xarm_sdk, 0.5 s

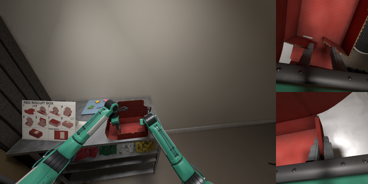R 666 -127 909, 59 1 -81, 0 -100 -1, 9. L 633 95 937, 1 -10 -99, -99 -11 0, 41. Base. Camera 140 -10 1545, 85 -9 -52, -11 -99 0
right.set_servo_cartesian([665.5, -127.0, 909.2, -179.4, -36.0, -0.1])
right.set_gripper_position(69)
left.set_servo_cartesian([633.2, 94.9, 937.3, 179.9, -5.9, -83.6])
left.set_gripper_position(314)
base.move(0.0, 0.0, 0.0)

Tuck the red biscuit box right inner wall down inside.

right.set_servo_cartesian([666.4, -129.0, 872.8, -179.7, -35.3, -0.4])
right.set_gripper_position(55)
left.set_servo_cartesian([631.4, 96.1, 923.4, 179.5, -5.3, -84.0])
left.set_gripper_position(344)
